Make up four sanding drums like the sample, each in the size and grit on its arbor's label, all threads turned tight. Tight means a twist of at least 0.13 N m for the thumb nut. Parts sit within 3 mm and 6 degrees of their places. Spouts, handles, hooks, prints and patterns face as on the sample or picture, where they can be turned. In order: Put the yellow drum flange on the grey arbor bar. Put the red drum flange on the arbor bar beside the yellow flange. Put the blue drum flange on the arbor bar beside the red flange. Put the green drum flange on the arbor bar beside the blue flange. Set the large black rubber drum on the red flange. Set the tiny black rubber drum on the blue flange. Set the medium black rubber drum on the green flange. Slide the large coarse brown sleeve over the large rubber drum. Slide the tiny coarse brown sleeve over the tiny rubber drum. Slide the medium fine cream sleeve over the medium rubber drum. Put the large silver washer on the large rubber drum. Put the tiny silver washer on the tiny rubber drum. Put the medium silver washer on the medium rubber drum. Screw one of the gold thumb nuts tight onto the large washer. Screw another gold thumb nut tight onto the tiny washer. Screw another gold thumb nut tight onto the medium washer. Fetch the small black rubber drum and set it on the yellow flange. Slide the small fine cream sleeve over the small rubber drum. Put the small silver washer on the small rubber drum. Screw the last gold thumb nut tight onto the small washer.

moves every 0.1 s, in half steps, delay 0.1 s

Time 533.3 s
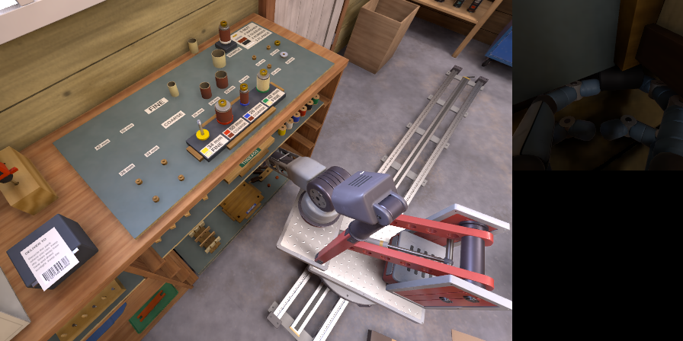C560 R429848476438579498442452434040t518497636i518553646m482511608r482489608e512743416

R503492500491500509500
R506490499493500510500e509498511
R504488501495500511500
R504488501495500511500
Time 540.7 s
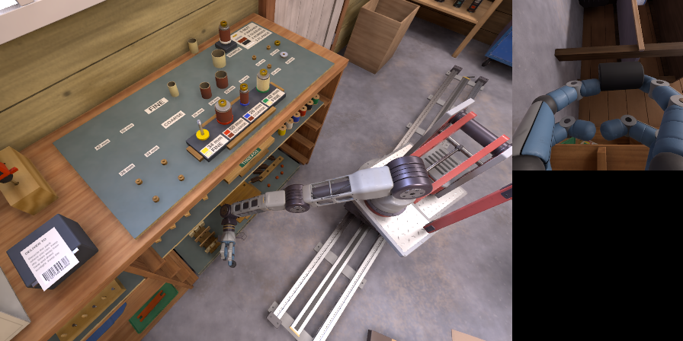C560 R473799292505505400497400495040t518498636i518553646m482511608r482489608e549745354

B472494544
B477496536
B483497528
B488498519
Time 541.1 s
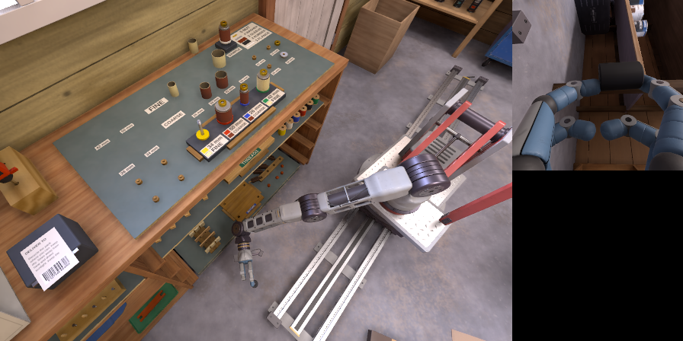C560 R497799272518505402498400494040t518498636i518553646m482511608r482489608e564745344

B493499510
hold
hold
hold
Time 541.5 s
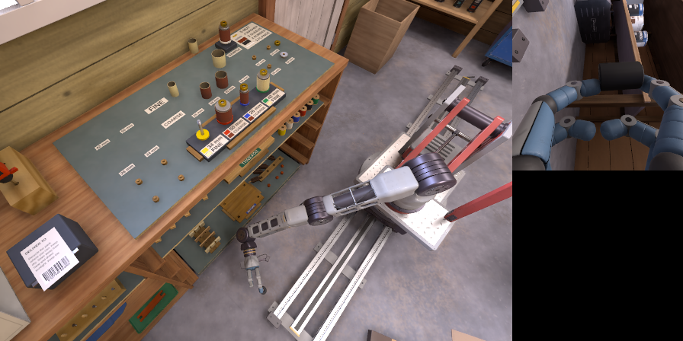C560 R504799267522505402498400494040t518498636i518553646m482511608r482489608e569745342

hold
hold
R503498488504498499500e489486493
R502494474509496498500e484472482
R504482456513492495500
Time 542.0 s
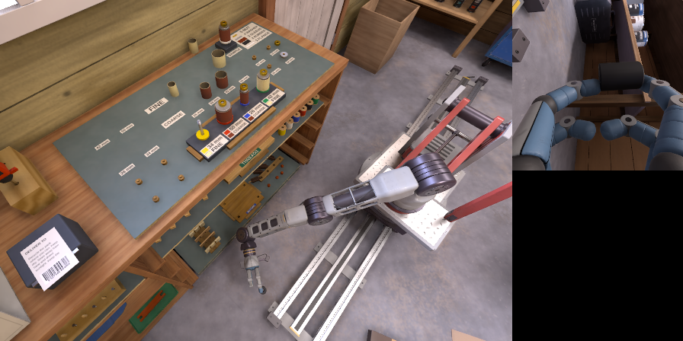C560 R504799267522506403497400493040t518498636i518553646m482511608r482489608e568744341

R509474445518490494500
R515462434524488493500
R524458430528486494500
R534452434530484495500
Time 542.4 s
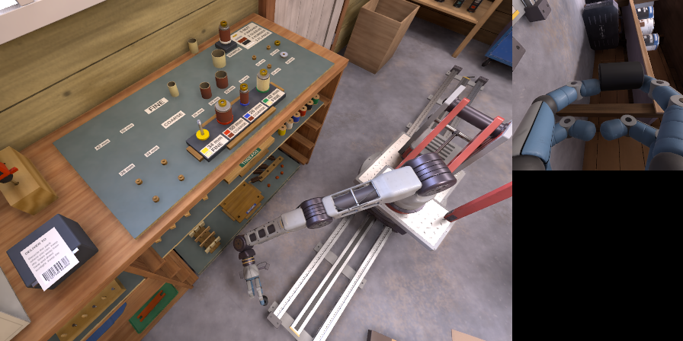C560 R506795256529517406494402481040t518498636i518553646m482511608r482489608e562728333

R542452442530484496500
R546448451531486497500
R550448460533486497500
R554444471535486500500
